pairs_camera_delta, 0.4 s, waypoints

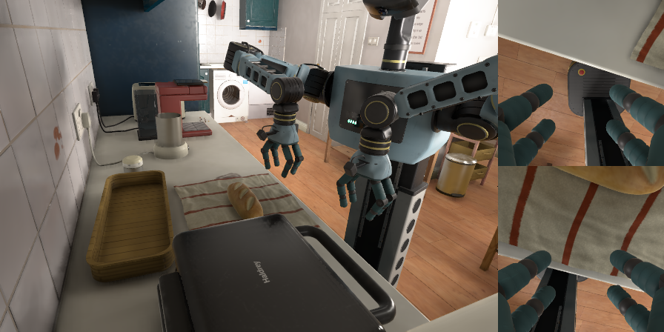R 92 4 863, -3 91 40, -63 -33 70, 50, tips 19 -33 131, 19 33 131, -19 33 131, -19 -33 131. L 257 90 678, -3 92 40, -63 -33 70, 49, tips 19 33 131, 19 -32 131, -19 -32 131, -19 32 131. Base. Camera 442, 3 -92 -40

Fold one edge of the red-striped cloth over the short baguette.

R: position x=+0 y=+0 z=+1 grip=+1 thumb thumb_x=+0 thumb_y=+0 thumb_z=+0 index index_x=+0 index_y=+0 index_z=+0 middle middle_x=+0 middle_y=+0 middle_z=+0 ring ring_x=+0 ring_y=-1 ring_z=+0 | L: position x=+0 y=+0 z=+1 rotation rx=+0.0 ry=-0.1 rz=+0.1 grip=+1 thumb thumb_x=+0 thumb_y=+0 thumb_z=+0 index index_x=+0 index_y=+0 index_z=+0 middle middle_x=+0 middle_y=+0 middle_z=+0 ring ring_x=+0 ring_y=+0 ring_z=+0 | base forward=+0 left=+0 turn_left=-12.2
